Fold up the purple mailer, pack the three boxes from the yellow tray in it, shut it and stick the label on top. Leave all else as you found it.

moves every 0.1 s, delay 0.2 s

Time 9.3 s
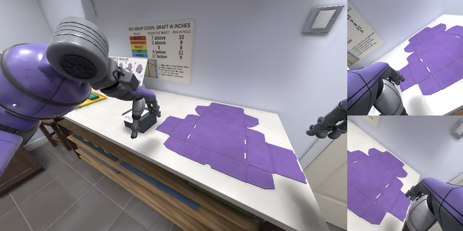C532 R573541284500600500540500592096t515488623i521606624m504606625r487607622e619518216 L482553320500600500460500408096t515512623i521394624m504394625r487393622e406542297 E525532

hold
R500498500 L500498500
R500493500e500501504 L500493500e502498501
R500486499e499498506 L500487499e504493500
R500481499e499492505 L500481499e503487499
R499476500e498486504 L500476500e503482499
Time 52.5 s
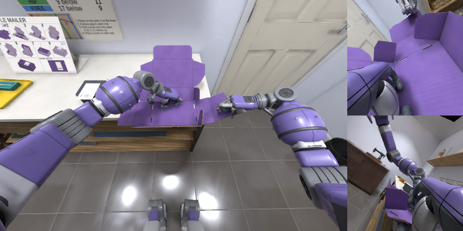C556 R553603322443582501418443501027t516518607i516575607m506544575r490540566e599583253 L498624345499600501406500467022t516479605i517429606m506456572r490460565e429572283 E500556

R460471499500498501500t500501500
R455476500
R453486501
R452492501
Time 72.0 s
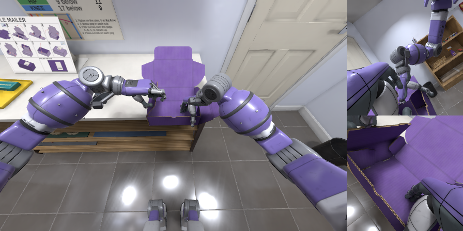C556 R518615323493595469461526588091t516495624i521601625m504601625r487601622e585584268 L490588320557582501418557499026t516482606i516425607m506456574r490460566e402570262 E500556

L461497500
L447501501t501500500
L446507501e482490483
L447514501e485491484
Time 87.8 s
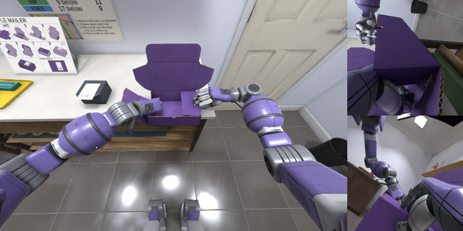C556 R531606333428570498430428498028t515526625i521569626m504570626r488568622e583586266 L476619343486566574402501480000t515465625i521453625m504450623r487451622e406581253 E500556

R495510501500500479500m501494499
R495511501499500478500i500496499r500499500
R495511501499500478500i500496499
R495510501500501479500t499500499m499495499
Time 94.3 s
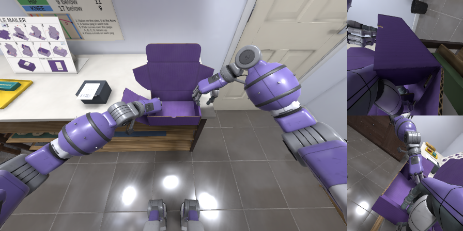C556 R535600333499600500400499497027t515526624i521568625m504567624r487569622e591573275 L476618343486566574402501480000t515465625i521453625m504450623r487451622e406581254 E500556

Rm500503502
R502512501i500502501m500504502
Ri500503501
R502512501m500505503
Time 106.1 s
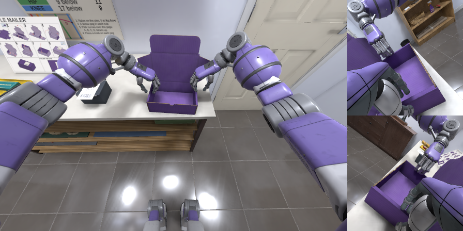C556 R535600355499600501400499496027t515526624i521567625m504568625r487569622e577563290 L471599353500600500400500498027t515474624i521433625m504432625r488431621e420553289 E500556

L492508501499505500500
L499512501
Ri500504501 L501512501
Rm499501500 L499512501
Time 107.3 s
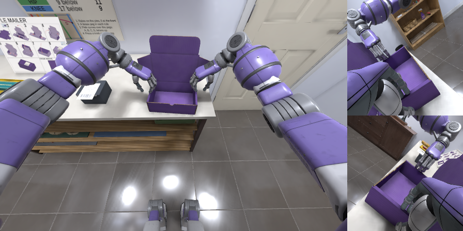C556 R535600356499600501400499496028t515526624i520568625m503569625r487569622e577563291 L468601353502600499400502507027t515475624i521434625m504433625r488431621e421553290 E500556

R500509518500494498500 L498511505500494502500
R500509521500494499500 L499510506500493502500
R500506516500496499500i500502500m500500501 L498509506i501500500
Ri500499499 L498508503500497502500i501503499m499495503
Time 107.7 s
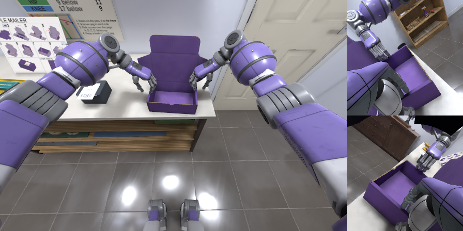C556 R534602361499600499401499488031t515526624i521573626m504569625r487569622e569556296 L468601354502600500400502500030t515475624i520428627m505432624r488431621e420554289 E500556

R501502503i500497499m499498500 Lm499496504
Li500503499
Ri500495500 Lm499495504
R501502502500500499500i500495499 Lt500501500i500500499m499494503r500499500
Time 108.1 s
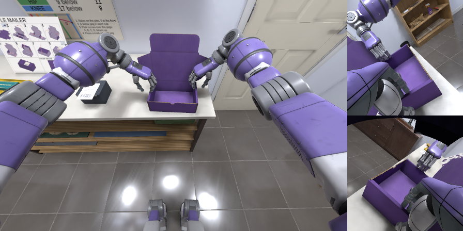C556 R534602362499600500401499487031t515526624i521573626m504570626r487569622e566553298 L468601354502600500400502499029t515475624i521431626m505432624r488431621e420554289 E500556

R500495501500502499500i500494499m500497499 L494502502499497502500t500506500i500494500m498487503r500493500
R499485499500505499500i500494499 L489490504499494502500t500508500i500492500m498484503r500492500
R492483496500513499500i500494499 L482483508500485500500m498485502
R479489491499522498500i500499500m500501500 L476481511502476497500m500498499
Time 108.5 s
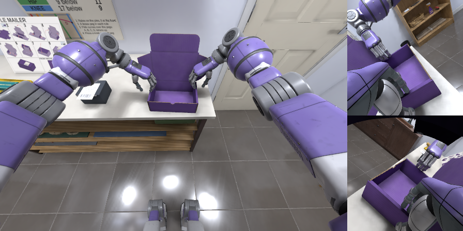C556 R534598362501600500400501493026t515526624i521567625m504567625r487569622e569554296 L465598355501600500400501493044t515481624i521425625m503419627r488424622e418553287 E500556

R471496487499529498500i500502500 L470484512502469496500m501505498e468496479
R468498486499532498500 L469485514503467496500m501507498e469495479
R468499487499532498500 L471487515503467496500e475495481
R468499487499532498500 L472487517502467495500e480496483
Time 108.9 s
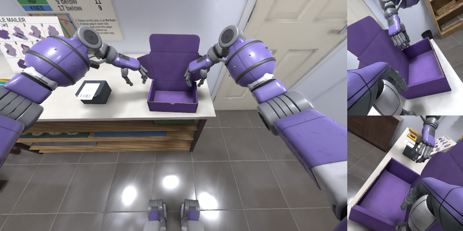C556 R524596357504600499404504527027t515526624i521568625m504568625r487569622e575565290 L455592359505600504410506456045t515483624i521424625m503422626r488423621e407551281 E500556

R468504489499532499500 L480489525502469495500e492496494
R469513493499531499500 L492494535502473497500
R472525499500529500500 L510497534502480498500
R476538502500525500500 L528502521501489499500
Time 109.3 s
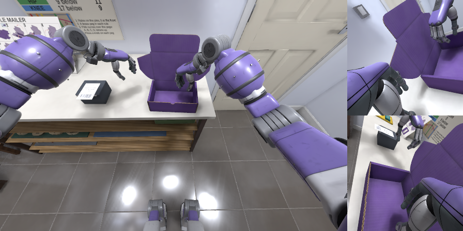C556 R511598353505600495426507567028t515526624i521568625m504568625r487569622e572572286 L446587370508599510438513422045t515483624i521424625m504423625r488423621e404549278 E500556

R483545502500517500500 L529503509501495500500
R492544501500508500500
R498537500 L503501500
R500527500
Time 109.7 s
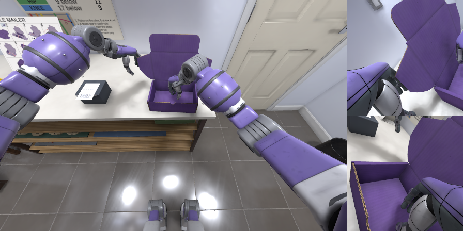C556 R504616353504600494446507584028t515526624i521568625m504568625r487569622e564579282 L455587376508599512447514416045t515483624i521424625m504423625r488423621e409550283 E500556

R501516500
hold
Ri500504502
R502512498m501503502
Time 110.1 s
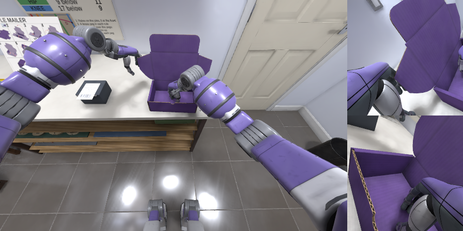C556 R503619354502600496446505584025t515526624i521565624m504566624r487569622e564581281 L455588376508599512447514416045t515483624i521424625m504423625r488423621e409550283 E500556

Ri500505502m501504502
Ri500507503
Ri500508503m500505502 L502500495
Ri500509503 L506500484500499500500
Ri500510503m500505503 L507501475500496499500
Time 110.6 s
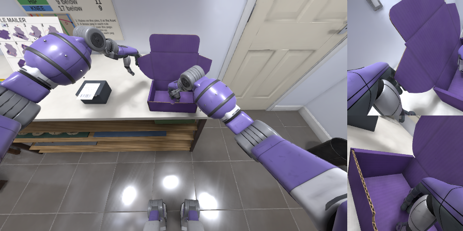C556 R503619354502600496446504584025t515526624i521564624m505566624r487569622e564581281 L455588375508599512447514416045t515483624i521424625m504423625r488423621e409550282 E500556

Ri500511503m500505503 L507503472501494499500
L508505473504493497500
Ri500512502m499506502 L513506474508493495500e482508477
Ri501513502 L520506477512492494500
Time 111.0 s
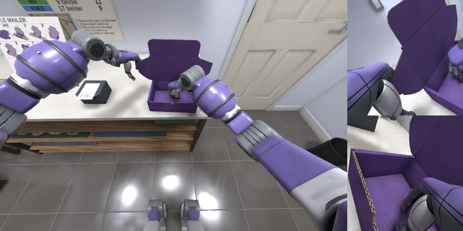C556 R503619354502600497446504584025t515526624i521564625m504567625r487569622e564581281 L458588364508598516454518413045t515483624i521423625m504423625r488423621e401553275 E500556

Ri501514502 L528505482516491493500
Ri501515502 L534503490515490493500i501501500
Ri501515502m499506502 L539499498512488495500
Ri501516502 L538497509507488498500
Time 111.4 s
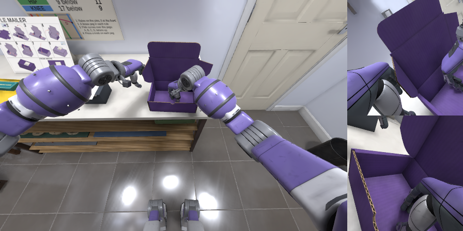C556 R503619354502600496446504584026t515526624i521565625m504568625r487569622e564581281 L469590357513592536469538413045t515483624i520424625m504423625r488423621e400562267 E500556

Rm499506502 L537499518503489499500
Ri501516502 L528501524501492500500
Ri502517502 L519503526500496501500
L510503523i501498500
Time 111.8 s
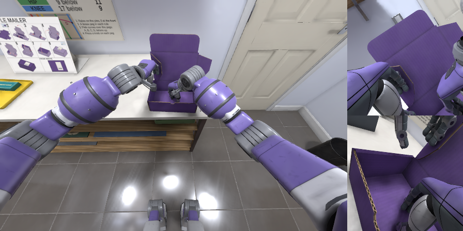C556 R503619354502600497446504584027t515526624i521566625m504569625r487569622e564581281 L482589363510590543483545412044t515483624i521425625m503424625r488423621e415571275 E500556

R502513499m500505503 L506503519i500499500
Ri501516502 L504502513
L502502508m501497501
Le499497502
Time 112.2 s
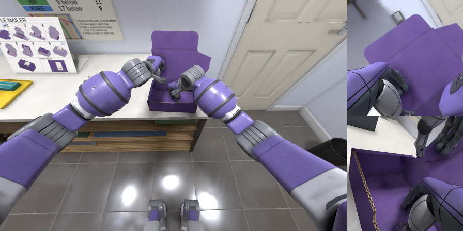C556 R503619354502600497446504584028t515526624i521569625m504569625r487569622e564581281 L485590370508590544484544412043t515483624i522424625m503426625r488423621e421571279 E500556

Ri501514502m500504502 L499502502m501496501
L495501492m501495501
Ri501512502m500504502 L488500478499501500500
L476500470499505500500
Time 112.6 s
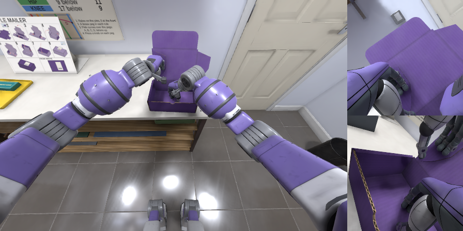C556 R503619354502600497446504584029t515526624i521571625m504569626r487569622e564581281 L485589369508590544484545412044t515483624i521424625m504425625r488423621e419571278 E500556

Ri500511502 L463502468499510500500
Rm500503502 L462503466498511501500m499500500e449479465
Ri500510501 L468503460496510501500m499502499
Rm500503501 L481503467496507501500
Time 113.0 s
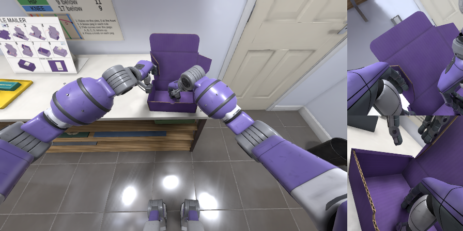C556 R503619354502600497446504584029t515526624i521570626m504569626r487569622e564581281 L473590355513590542474544414046t515483624i521424625m505421626r488423621e403567267 E500556

L492503484
Ri500510502 Lm500501500
Ri500509502 L499501501
hold
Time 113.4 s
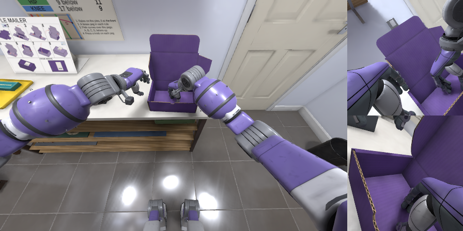C556 R503619355502600497446503584029t515526624i521570626m504569626r487569622e564581281 L468590346514591538469541414044t515483624i521424625m504423625r488423621e395563260 E500556

Ri501509501
Rm500503500 L500501502
Rm500502500
Ri501508501 L500501503
hold
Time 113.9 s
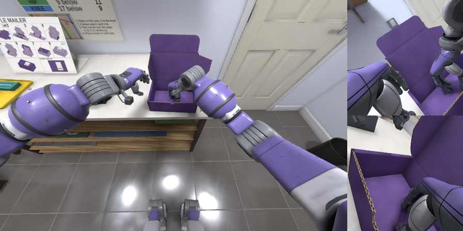C556 R503619355502600497446503584029t515526624i521570626m504570626r487569622e564581281 L468590346514591538469541414044t515483624i521424625m504424625r488423621e395562260 E500556

hold
R503511497t500498501i500509502m499503501r500502500
R507497496t500492501i500516501m499509501r500508500
R511480495t500492500i500517500m499511500e512492505 L500502500
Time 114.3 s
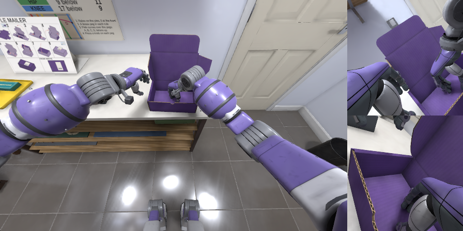C556 R503619354502600497446504584030t515525624i521570625m504570625r487569622e564581281 L468590346514591538469541414044t515483624i521424625m504424625r488423621e395562260 E500556

R516463495i500513499m500506499 L503502494497503501500
R522454493i500497499m501500499 L509504487493506503500
R528458492t500499500i500491500m501497500 L524506488487510507500
R534464493i500491500 L539509493481513510500
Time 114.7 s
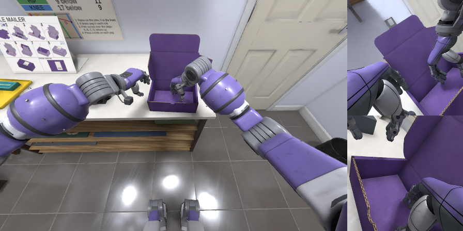C556 R510606351504600495446506584050t515518624i521586626m504579625r487577622e571577282 L470591343514593534465536414044t515483624i521424625m504424625r488423621e395561260 E500556

R542474495i500495500 L547510506480514511500
R548481496 L547511517481513511500
R550487499501501501500 L543514526485511510500
R549488505503502502500 L536519530489508508500
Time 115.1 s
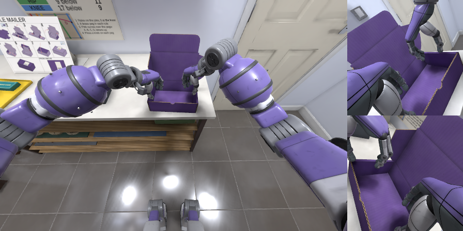C556 R526594349504600495446507584045t515517624i521577626m504576626r487577622e582573280 L487595344504600506446507416044t515483624i521424625m504424625r488423621e410559279 E500556

R550490511506503504500 L526532525493504505500e541501521
R549491515507504504500 L515542516
R544492519508504504500 L506545507500500500500
R537492523507504504500 L501543502
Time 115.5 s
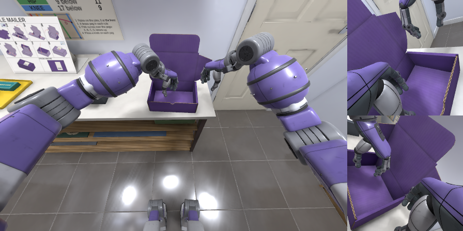C556 R546589354499600502449498586044t515517624i521577626m504576626r487577622e594571274 L498607354496600494439492421044t515483624i521424625m504424625r488423621e428560289 E500556

R524495531506504503500 L499534500
R506497536505503502500 L499522500
R485500529 L498514499
R472503517 Li500497501
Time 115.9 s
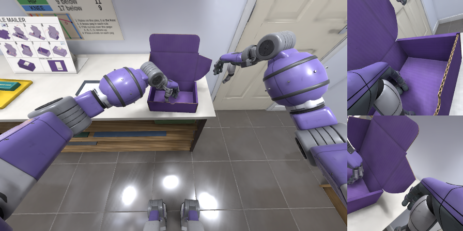C556 R556587368494599512454487588044t515517624i521577626m504576626r487577622e594569276 L499619355498600495439495421042t515483624i521427624m504426624r488423621e431565288 E500556

R477504508501500500500 Li500496501m500496501
Li500495502m500496502
R499501501 Li500494502m500495502
hold
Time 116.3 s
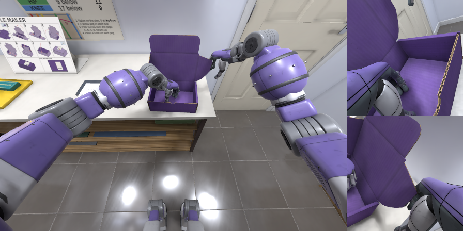C556 R549587371494599512454486588044t515517624i521576626m504576626r487577622e589569280 L499619355498600496439496421042t515483624i521427624m504426624r488423621e430566287 E500556

R499501500 Li500493502m500494502
R495501494500501500500 Li499492502
R492501486500502500500
R490503478501504501500 Li500491501m500494501
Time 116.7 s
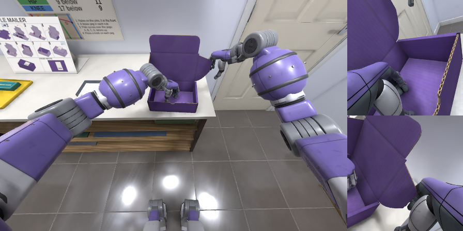C556 R548587369494599513455486588044t515517624i521576626m504576626r487577622e589570279 L499619355499600496439496421042t515483624i521427625m504425625r488423621e430566287 E500556

R490504475503506501500 Li500490501m501494501
R487506475506507503500 Li500489501
R482506478510508504500
R474505483514509505500 Li500488501m500495502
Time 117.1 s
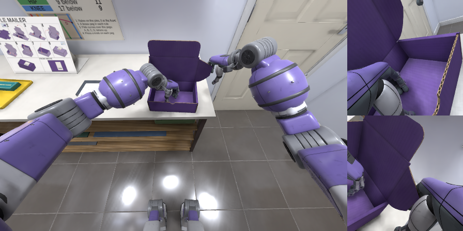C556 R544588360493598518463480591045t515517624i521577626m504576626r487577622e592576271 L499619355499600496439496421043t515483624i521427625m504424625r488423621e430566287 E500556

R467504488517510506500i501499499
R463501498514511504500 Li500487501
R461499507510512502500
R463498517505511500500 Li500486501
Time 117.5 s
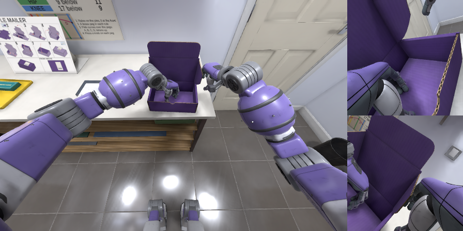C556 R533590355490592539479460589044t515517624i521575625m504576626r487577622e585588262 L499619355498600496439496421043t515483624i521427625m504423625r488423621e430566288 E500556

R468501524502509500500
R479502527500506500500i501501501 Li500486500m499496502
R489503526 Li500485500
R494503522i500501501 Lm499497502
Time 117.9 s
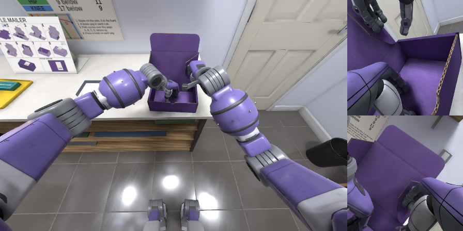C556 R521589363495590544491456589043t515517624i521575625m504576625r487577622e569590268 L499619355498600497439496421044t515483624i521426625m504423625r488423621e430566288 E500556

R496503517m500502500
R498502510e500495506
Rm500503500 Li501491501
Rm500504500 Li501493501
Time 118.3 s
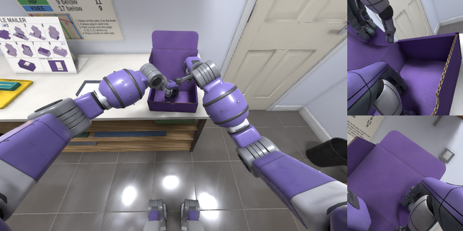C556 R519590369495590544491456589043t515517624i521576626m504574625r487577622e566588273 L499619355498600497439496421047t515483624i521420625m504423625r488423621e430566288 E500556

R501501499m500505501 Li501494501
R506500486 Li501495501
R514500473500498500500m501505501 Li501496501
R526501467499493500500 Li501496501
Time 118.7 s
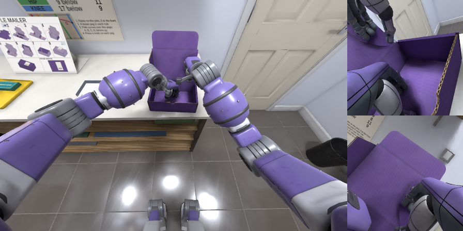C556 R519589366495590544491456589044t515517624i521576626m504576625r487577622e568589271 L499619355499600497439497421047t515483624i521419626m504423625r488423621e430566287 E500556

R534502465499489499500m500502500 Li500497500
R531502460498489499500m500499500 Li500498500m500497501
R522503457496491499500m499498500 Li500498500
R511502472 Li500499500
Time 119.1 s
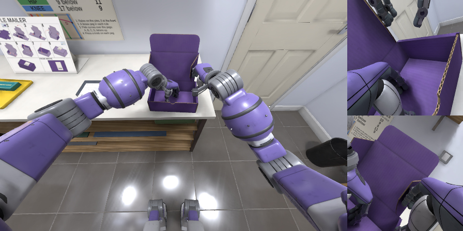C556 R532590349490590542479457588045t515517624i521576626m504578626r487577622e584590259 L499619355499600497439497421046t515483624i521420626m504423625r488423621e430566287 E500556

R504501490498498500500m500498500
Rm500499500 Li500501500m500498501
R500501501 Li500501501
Li500502501m500497502
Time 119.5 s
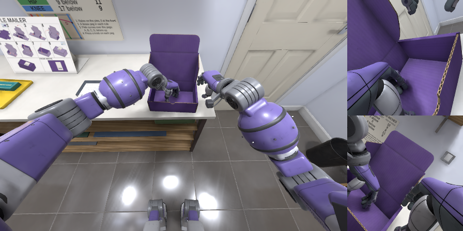C556 R533590344489591539476459588044t515517624i521576626m504576625r487577622e590589254 L499619355499600497439497421046t515483624i521420625m504424625r488423621e430566287 E500556

hold
R501501501 Li500503500
R501501500
Li499503500
Li499504500
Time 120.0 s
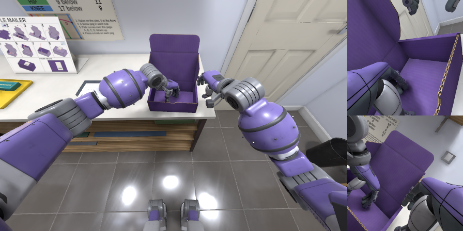C556 R534590343489591539476459588044t515517624i521576626m504576625r487577622e591589253 L499619355499600497439497421046t515483624i521421626m504424625r488423621e430566287 E500556

hold
Li500505500
R512500497496499499500 L496505497t500503500i500502500m501492501r500497500
R535499488490498497500e533478496 L496491495
R553497481485497495500 L494472490498499502500m500493501
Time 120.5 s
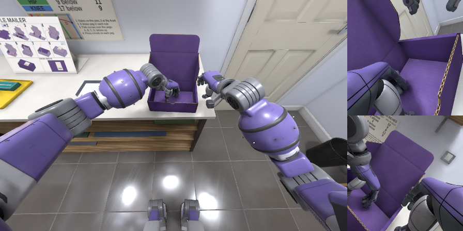C556 R535590342489592537475461589044t515517624i521576626m504576625r487577622e592588253 L499619355498600496439496421047t515483624i521421626m504423626r488422621e430565287 E500556

R558496478483497495500 L492453484i500499500m500499500e478481501
R558496477483497495500 L483448474503494499500i500498500m500503499
R558497477483497494500 L472456465507486496500m500504499
R557498478483497494500 L459470467507484496500
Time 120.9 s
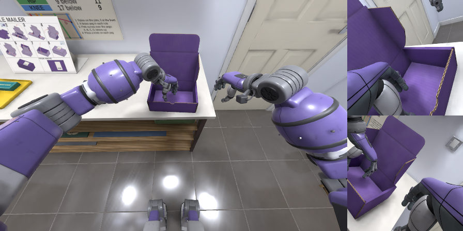C556 R558589333495599516470483594044t515517624i521576626m504576625r487577622e611573248 L495603348497600497442496419051t515486624i521422626m504417626r488420621e421560286 E500556

R557498477482497495500 L445481479503488498500
R545498482486497496500 L436489490499492500500
R522499491 L432494494497495501500e457479465
R505500498498500499500 L432495491497496501500e460476463
